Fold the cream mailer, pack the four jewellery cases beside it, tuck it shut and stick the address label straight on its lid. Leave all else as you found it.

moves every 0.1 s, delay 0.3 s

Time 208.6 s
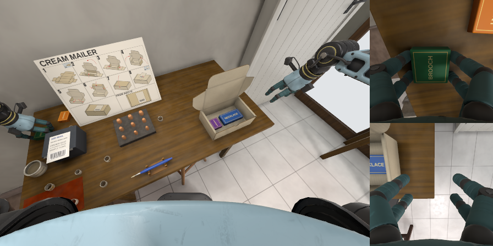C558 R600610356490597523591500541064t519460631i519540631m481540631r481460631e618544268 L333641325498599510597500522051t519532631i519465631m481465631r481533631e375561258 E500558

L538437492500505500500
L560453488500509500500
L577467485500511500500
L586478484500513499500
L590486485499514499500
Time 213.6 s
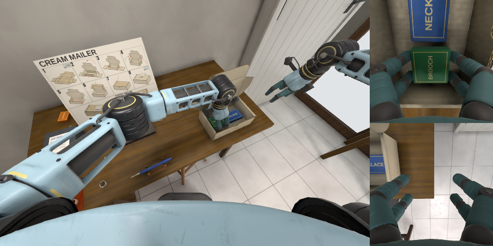C558 R600611356490597523591500541064t519460631i519540631m481540631r481460631e617543268 L535636336510599504542500409051t519532630i519465631m481465631r481533631e462572298 E500558

Lt500499500i500499500m500499500r500499500
Lt500502500i500498500m500498500r500502500
Lt500504500i500496500m500496500r500504500
Lt500507500i500495500m500495500r500507500
Lt500507500m500495500
Lt500504500i500499500m500498500
hold
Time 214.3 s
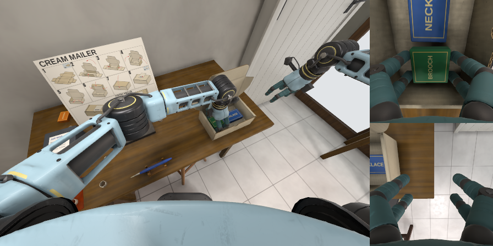C558 R600611356490597523591500541064t519460631i519540631m481540631r481460631e617543268 L535636336510599504542500409060t519537631i519460631m481461631r481537631e462572298 E500558

Lm500501500
hold
L499489499
L499471499
L496454493
L492444482
L479446469500499500500e465489513
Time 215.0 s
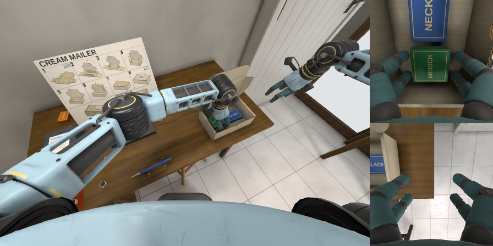C558 R600611356490597523591500541064t519460631i519540631m481540631r481460631e617543268 L535634336510599505542500409065t519541631i519459631m481459631r481541631e462570298 E500558

L461457459500497500500e448497512
L442470455500494500500e433505508
L426482457499491501500e423508502
L417490462499489501500e418509494
L412495467499487501500
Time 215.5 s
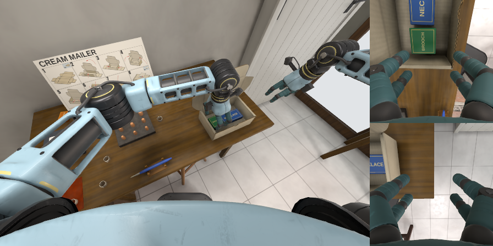C558 R600611356489597523591500541064t519460631i519540631m481540631r481460631e617543268 L526615326510599506544501410065t519541631i519459631m481459631r481541631e446567303 E500558

L410497473499486501500
L409498479499484501500
L408498485499482501500
L407497490500480501500
L406498494500479501500
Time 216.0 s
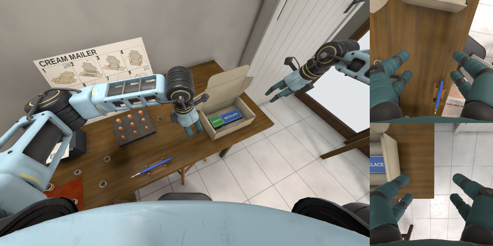C558 R600611356489597523591500541064t519460631i519540631m481540631r481460631e618543268 L494613315510599508558501419065t519541631i519459631m481459631r481541631e414569298 E500558

L406498496500479501500
L406498497500479501500
L406497498500479501500
L406497499500478500500
L407497499500478500500
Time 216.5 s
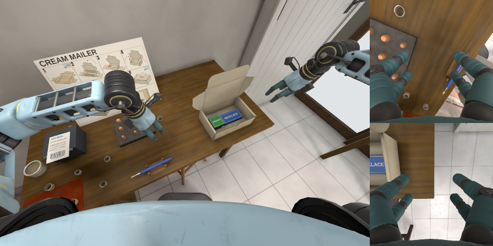C558 R600611356489597523591500541064t519460631i519540631m481540631r481460631e618544268 L459612313508599511578501437065t519541631i519459631m481459631r481541631e385564277 E500558

L407497498500478500500
L407497499501479501500
L407497499501479501500
L407497499501479501500
L407497499501478501500
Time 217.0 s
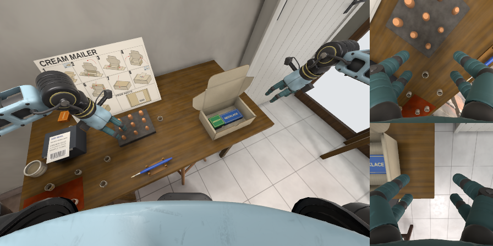C558 R600610356490597523591500541064t519460631i519540631m481540631r481460631e618544268 L424611313505599512592500461065t519541631i519459631m481459631r481541631e371552248 E500558

L407497499501478501500e502485469
L408497501501479500500e502492478
L409498504501479500500
L412502514501481500500
L418507528501483501500
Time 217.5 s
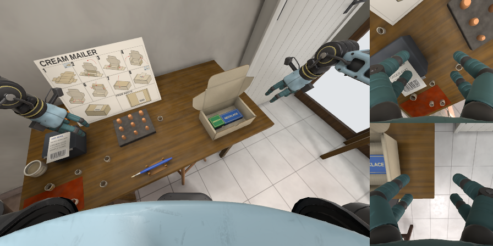C558 R600610356490597523591500541064t519460631i519540631m481540631r481460631e618544268 L388610314502599514599500489065t519541631i519459631m481459631r481541631e371544232 E500558

L427514544500486501500
L437519558500488501500
L446522566500491501500
L454523568501492501500
L463521560501494502500
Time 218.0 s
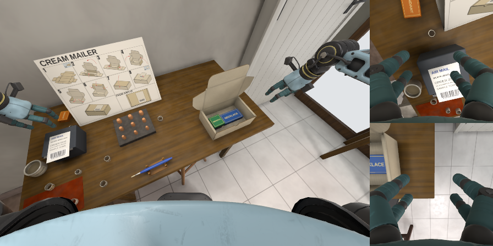C558 R600610356490597523591500541064t519460631i519540631m481540631r481460631e618544269 L357612326499599515599499511065t519541631i519459631m481459631r481541631e371549242 E500558

L477515541
hold
hold
L501501503
hold
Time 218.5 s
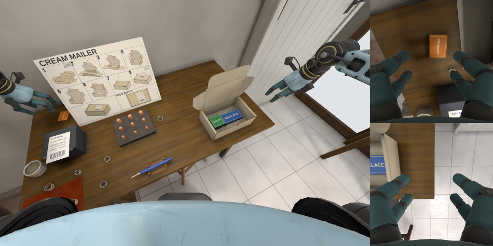C558 R600610356490597523591500541064t519460631i519540631m481540631r481460631e618543268 L343619345498599515598499518065t519541631i519459631m481459631r481541631e379559268 E500558

hold
hold
L505514501t500498500i500502500m500502500r500498500
L508527502t500494500i500508500m500508500r500492500
L511538503t500497500i500503500m500503500r500497500
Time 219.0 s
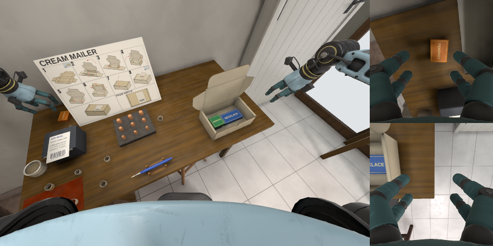C558 R600610356490597523591500541064t519460631i519540631m481540631r481460631e618543268 L343620347497599515598500518065t519541631i519459631m481459631r481541631e380560270 E500558

L512540504t500494500i500508500m500508500r500492500
L511536503t500501500i500499500m500499500r500501500
L510531502
L507527501
L504523500
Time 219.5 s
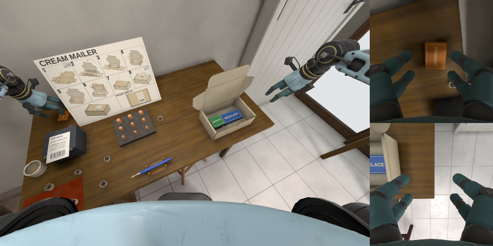C558 R600610356490597523591500541064t519460631i519540631m481540631r481460631e618543268 L346632348497599515598500518053t519535631i519465631m481465631r481534631e382564272 E500558

L502516500
hold
L501503499
hold
hold
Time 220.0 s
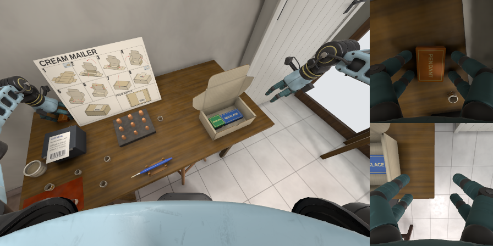C558 R600610356490597523591500541064t519460631i519540631m481540631r481460631e618543268 L347641349497599515598500518058t519537631i519463631m481463631r481537631e384568274 E500558

hold
Lt500495500i500505500m500505500r500495500
hold
Lt500495500i500505500m500505500
Lt500495500i500505500m500505500r500495500
Lt500495500i500505500m500505500r500495500
Lt500495500i500505500m500505500r500495500
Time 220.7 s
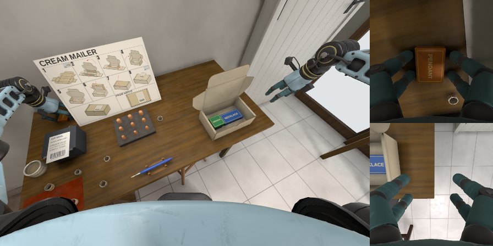C558 R600610356490597523591500541064t519460631i519540631m481540631r481460631e618543268 L347641349497599515598500518051t519533631i519466631m481466631r481534631e384568275 E500558

Lt500496500i500505500m500505500r500495500
Lt500501500i500501500m500505500r500495500
Lm500499500r500495500
Lt500497500i500505499m500504500
Lt500491499i500513497m500512498r500488498
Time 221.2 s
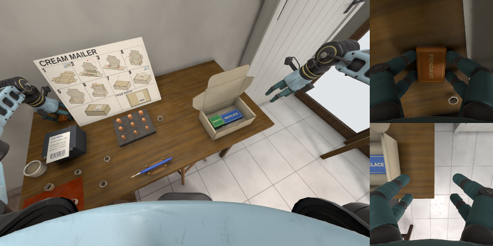C558 R600610356490597523591500541064t519460631i519540631m481540631r481460631e618543268 L347641349497599515598500518042t519529631i519471632m481470631r481530631e384568275 E500558

Lt500486497i500521494m500520495r500481495
Li500522494m500521494r500479494
Lt500487497
hold
Li500520494
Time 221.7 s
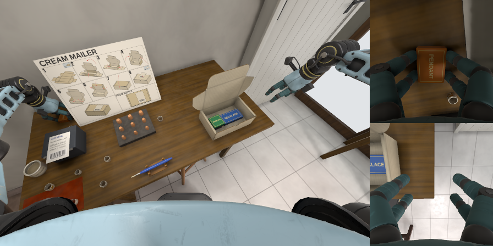C558 R600610356490597523591500541064t519460631i519540631m481540631r481460631e618543268 L347641349497599515598500518039t519527631i519473631m481472631r481527631e384568275 E500558

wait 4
L500497499
L497483497
L494464496
L491442493
L491428489
L505432475500503500500e476470461
L523445460500507500500e472469442
L542462446500510499500
